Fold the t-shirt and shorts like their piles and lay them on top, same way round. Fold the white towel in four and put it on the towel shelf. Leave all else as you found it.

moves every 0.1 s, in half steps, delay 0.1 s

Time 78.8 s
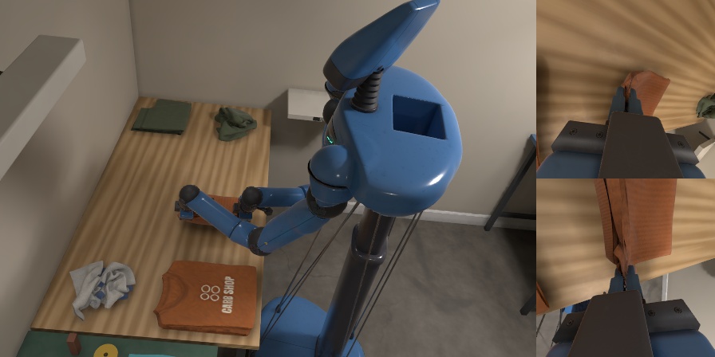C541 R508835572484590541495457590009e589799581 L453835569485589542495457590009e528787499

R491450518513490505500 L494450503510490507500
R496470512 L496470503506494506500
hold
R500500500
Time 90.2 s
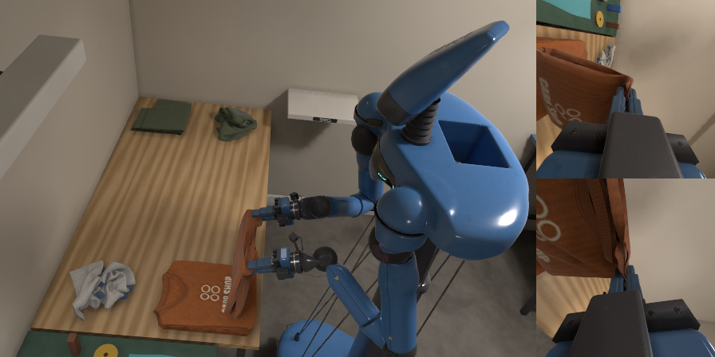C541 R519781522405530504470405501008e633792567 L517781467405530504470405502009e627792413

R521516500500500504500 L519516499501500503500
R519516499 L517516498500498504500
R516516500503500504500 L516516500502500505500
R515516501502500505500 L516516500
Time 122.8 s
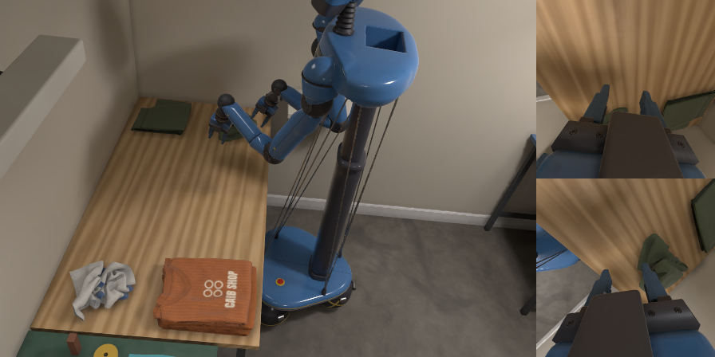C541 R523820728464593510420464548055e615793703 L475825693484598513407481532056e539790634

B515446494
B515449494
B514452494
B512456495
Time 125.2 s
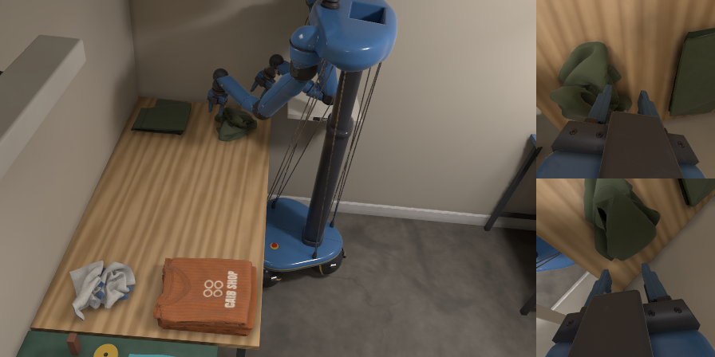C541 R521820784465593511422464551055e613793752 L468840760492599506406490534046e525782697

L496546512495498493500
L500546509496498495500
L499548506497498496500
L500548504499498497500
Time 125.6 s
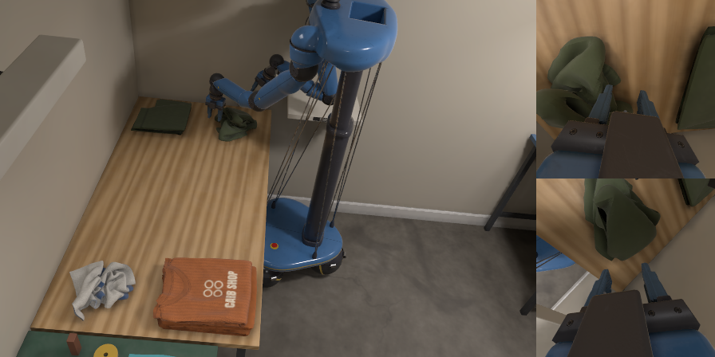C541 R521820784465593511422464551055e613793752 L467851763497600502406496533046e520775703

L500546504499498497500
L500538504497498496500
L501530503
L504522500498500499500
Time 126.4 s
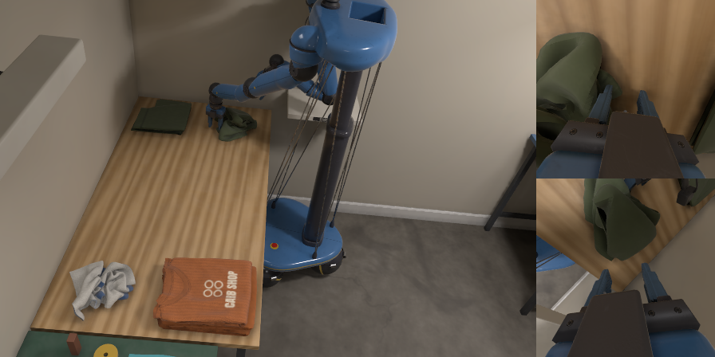C541 R521820784465593511422464551055e613793752 L469864763500600500405500531046e515767710

L519502494
L519502494
L522502493
L524500493
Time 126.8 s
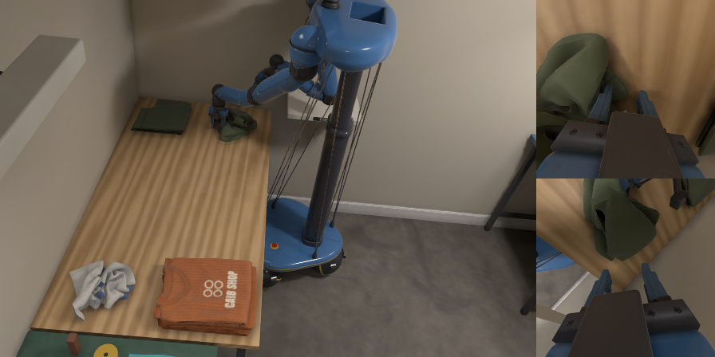C541 R521820784465593511422464551055e613793752 L473864761500600500405500532046e521775704

L523500492
L514500494
hold
hold
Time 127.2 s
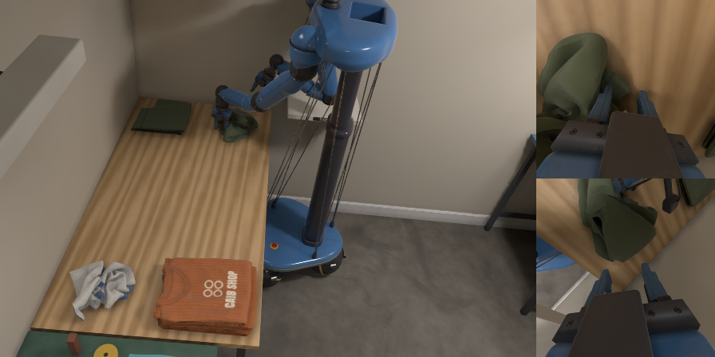C541 R521820784465593511422464551055e613793752 L477865760500600500405500531046e525779702

hold
hold
L501500498
L503502495
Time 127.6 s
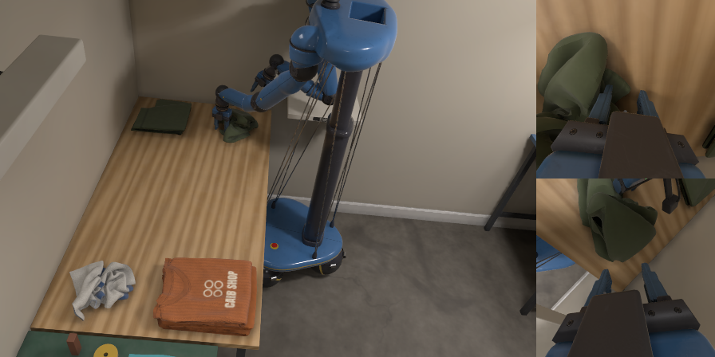C541 R521820784465593511422464551055e613793752 L477865760500600500405500532046e525779702

L502506492
L501508494
L501510498
L500510500
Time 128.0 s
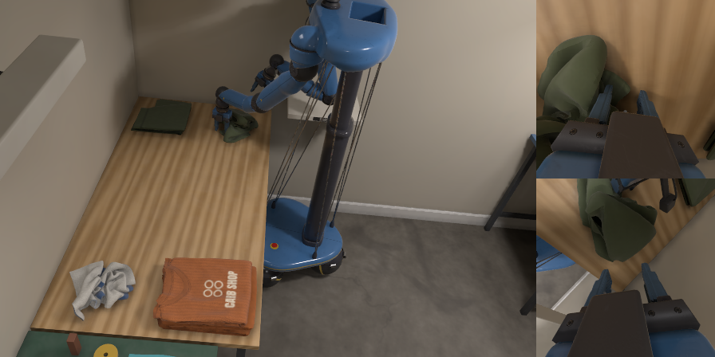C541 R521820784465593511422464551055e613793752 L478866759500600500405500532046e525779701

L500508500
L501508498
hold
L501508498500500500494
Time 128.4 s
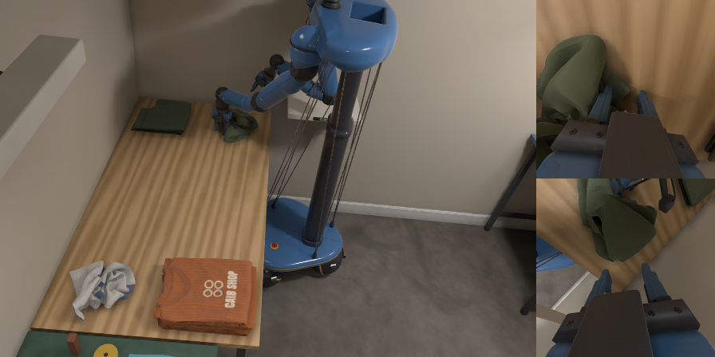C541 R521820784464593511422464551055e613793752 L478867759500600500405500532046e524779702

hold
hold
hold
hold
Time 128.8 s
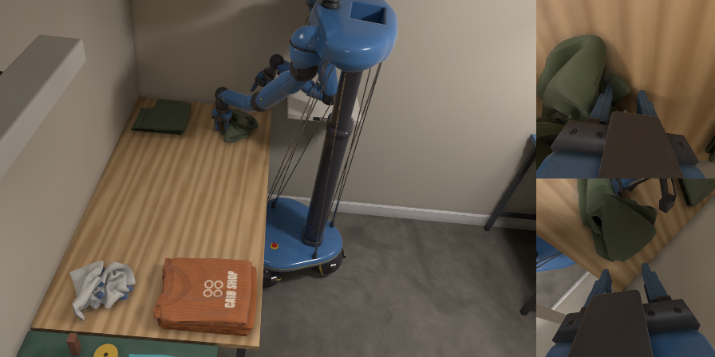C541 R521820784465593511422464551055e613793752 L478867759501600500405501532040e524778702

hold
L498506499501498503495
L501506498
L504508497499500502494
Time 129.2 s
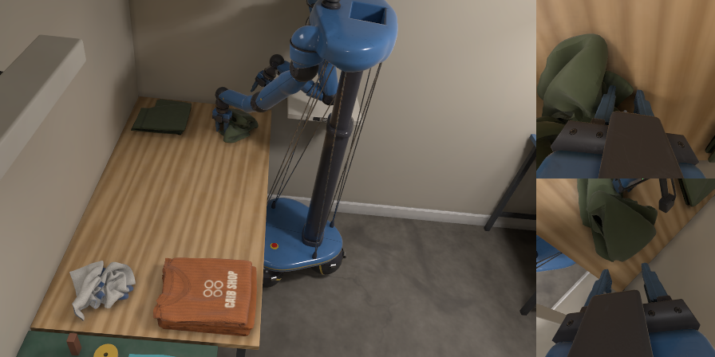C541 R521820784464593511422464551055e613793752 L478867759501600500405501531035e524779701

L504508497
L505506496499500502495
L506506497
L506508497499500502494
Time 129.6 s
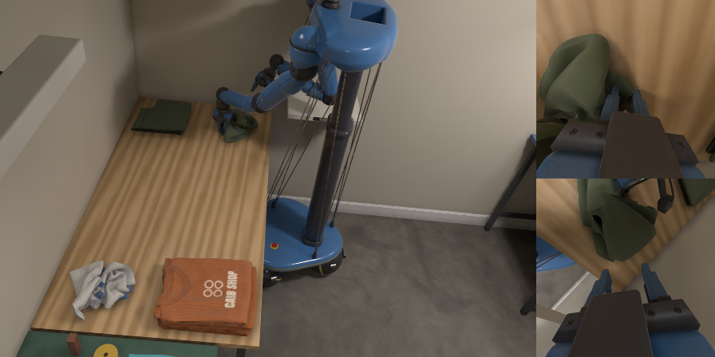C541 R521820784464593511422464551055e613793752 L479867759501600500405501531024e525780701

L509508496
L506506497499500502495
L507508495
L506508497500500500493
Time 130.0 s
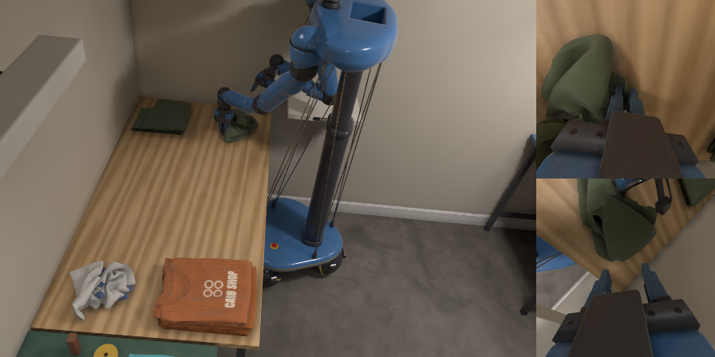C541 R521820784464593511422464551055e613793752 L480867758500600500405500531014e526781700

L509508496500500500493
L509508496500500500495
L510506494
L509506496
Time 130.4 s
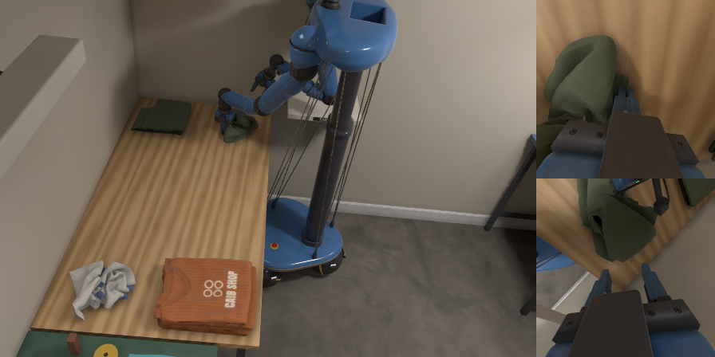C541 R521820784465593511422464551055e613793752 L481867758500600500405500531004e528782698

hold
hold
hold
L494500494
L484494492
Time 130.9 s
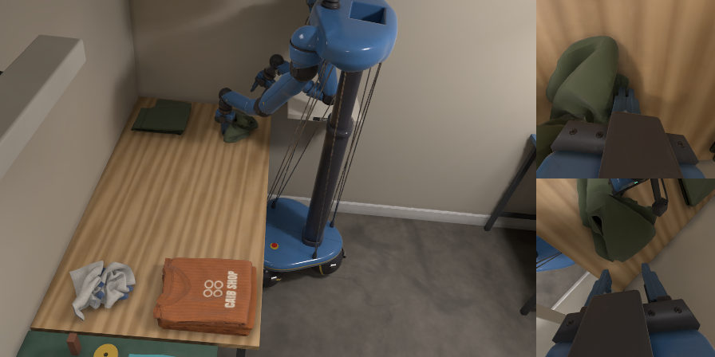C541 R521820784465593511422464551055e613793752 L481867758500600500405500531004e528783698

L478488490
L476486490
L477486488504498502500
L479486484506496501500
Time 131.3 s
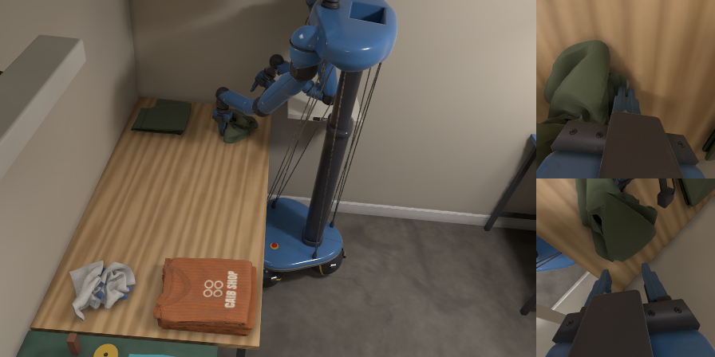C541 R521820784465593511422464551055e613793752 L477865756500600500405500531004e526782697

L481488481507496499500
L479488480509496500500
L481488476508496502500
L480488474508496502500
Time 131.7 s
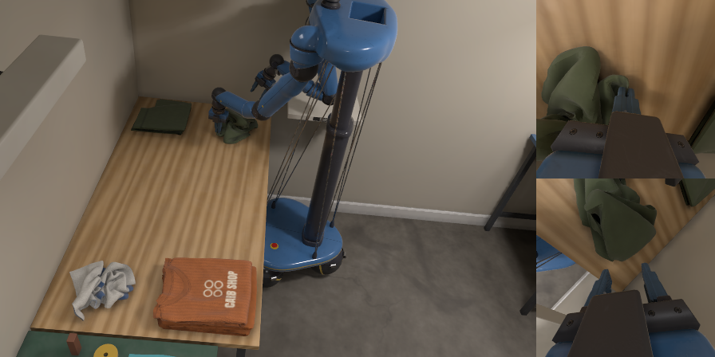C541 R521820784465593511422464551055e613793752 L472861751500600507404498528004e527786691

L479488471509494500500
L481488467509494500500
L483490464506496501500
L482490461506496501500
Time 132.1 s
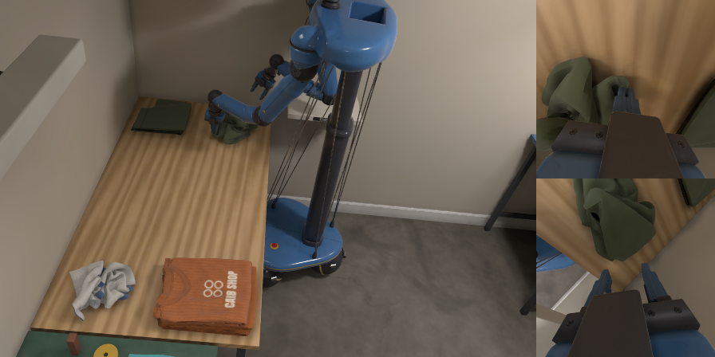C541 R521820784465593511422464551055e613793752 L468859746499599513403496524004e528788686

L481490458509496500500
L481490456509496500500
L482492452508496502500
L483492450508494502500
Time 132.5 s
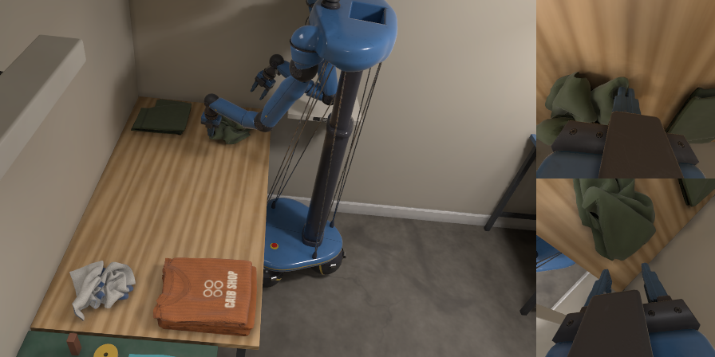C541 R521820784465593511422464551055e613793752 L464856735498598520402493521004e531792677

L484492449507494499500
L486492450507496499500
L489496469
hold
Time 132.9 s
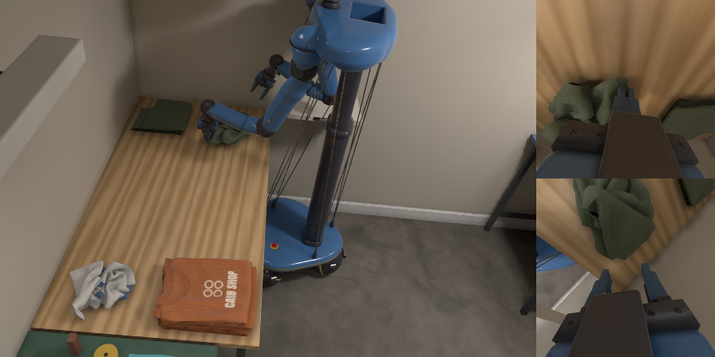C541 R521820784465593511422464551055e613793752 L460855724497597526402492517004e533793672

L500500500
hold
hold
hold
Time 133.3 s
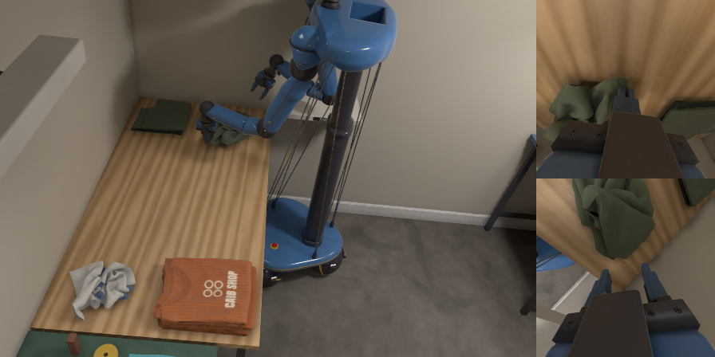C541 R521820784465593511422464551055e613793752 L460855724497597525402492517004e533793672

L498478492499498506500
L495458484499496511500
L494450481499496511500
L494448481498496512500
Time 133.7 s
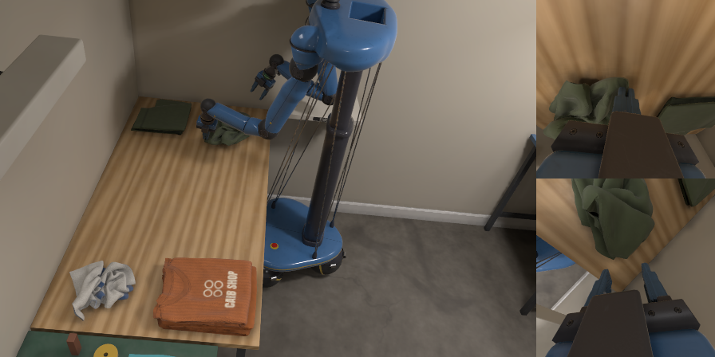C541 R521820784465593511422464551055e613793752 L459849722491596525402487515004e536794670

L493446483498496512500
L493446483499496511500
L490446481496496512500
L490444481496496512500
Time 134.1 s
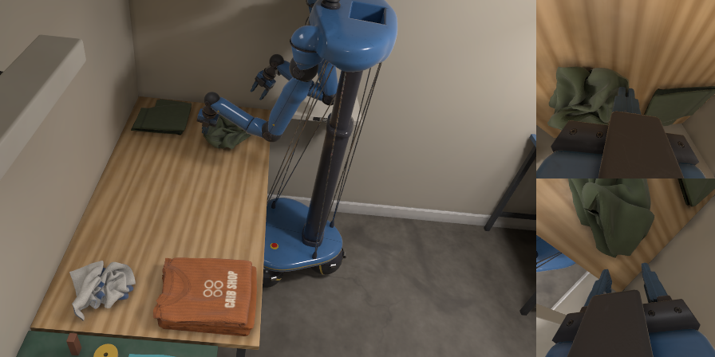C541 R521820784465593511422464551055e613793752 L458838718483596524403479513003e538795668

L492442482499496511500
L492440482499496511500
L490438481498496512500
L490436481498498512500
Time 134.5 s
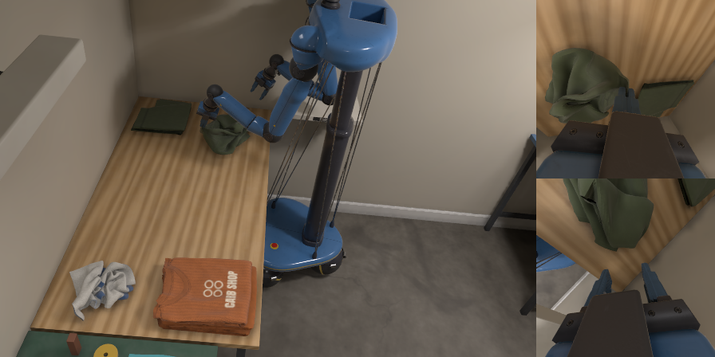C541 R521820784465593511422464551055e613793752 L456824714472594521405470510003e539796668

L490436481498498517500
L485432481499496520500
L485428481499498522500
L484426480499498522500
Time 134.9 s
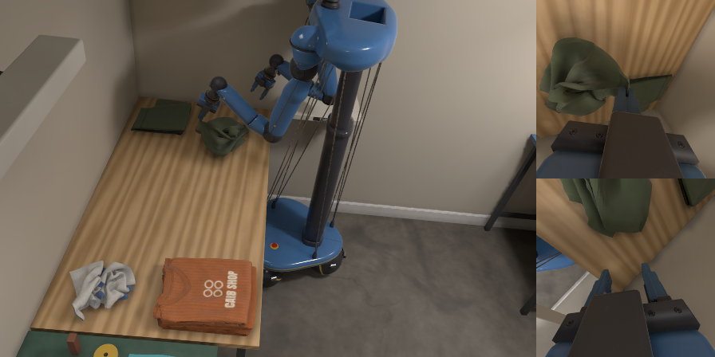C541 R521820784465593511422464551055e613793752 L453811710462590520409459508003e539796667

L484424480499498522500
L482420479501498523500
L482420479501498523500
L479420480499496522500
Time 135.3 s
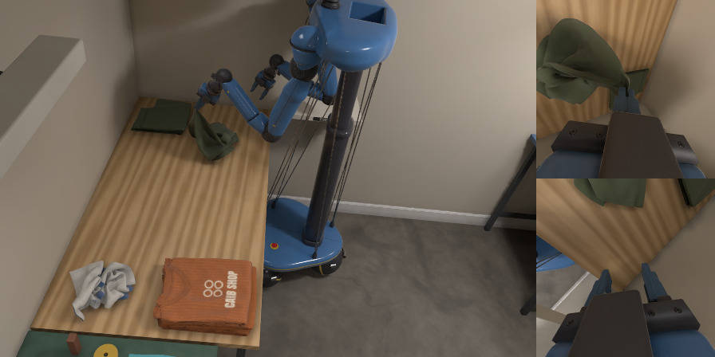C541 R521820784465593511422464551055e613793752 L449791705444581519419442507003e537795668

L481418481499498522500
L483418482499498522500
L482418483501498523500
L482420483501498523500
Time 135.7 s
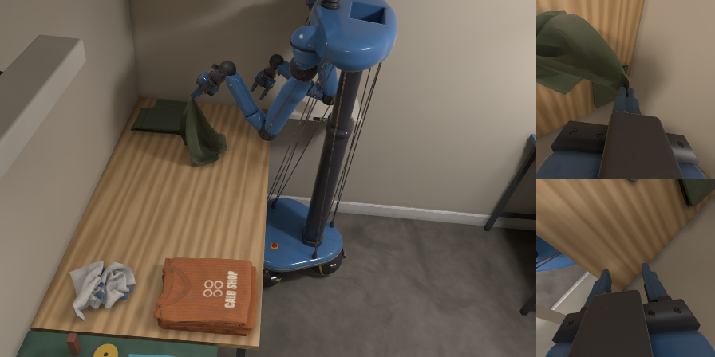C541 R521820784465593511422464551055e613793752 L445773701431570518430429505003e532793669

L484422483501496523500
L487426486499496522500
L488428489500498521500
L490428490500500516500
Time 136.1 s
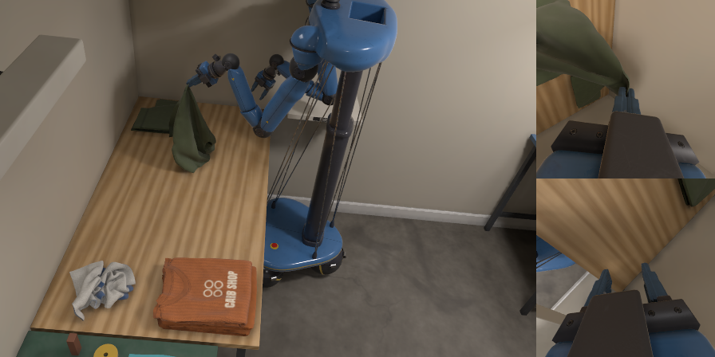C541 R521820784465593511422464551055e613793752 L442759697421559517441419504003e528792671

L490430490501500514500
L490430490501500514500
L490432488501500514500
L491432491503498515500
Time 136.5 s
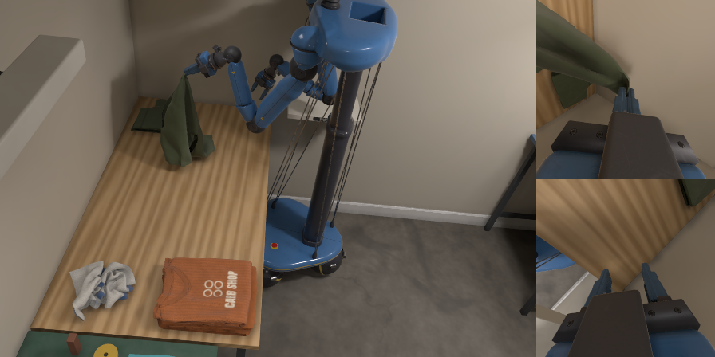C541 R521820784465593511422464551055e613793752 L439741695414548518452412503003e517786674

L491432491503498515500
L491432491501500514500
L493434492501500514500
L493436492501498514500
